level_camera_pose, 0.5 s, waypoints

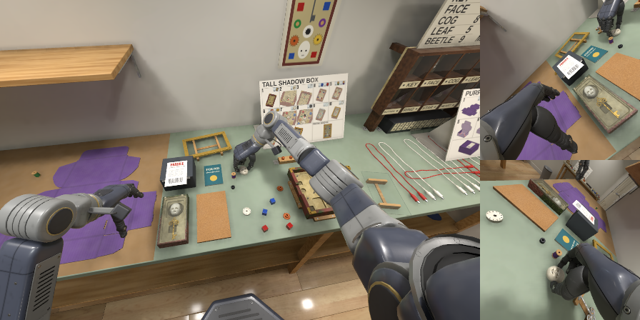R 15 602 505, -2 100 0, -97 -2 -25, 17, tips 15 25 124, 15 70 125, 6 44 74, -10 40 66, -22 39 59. L -307 489 248, 0 100 0, 2 0 -100, 96, tips 15 12 123, 21 -106 124, 4 -106 125, -13 -107 122, -28 -104 102. Base. Camera 621, 0 74 68, 100 0 0
R504651376498600500403498475017t500500500i500500500m500500500r500500500l500500500 L423622312500600500502500400096t500500500i500500500m500500500r500500500l500500500 B500500500

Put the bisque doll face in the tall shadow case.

R504648376498600500403498475000t501511498i501490498m500500495r500500495l501501495
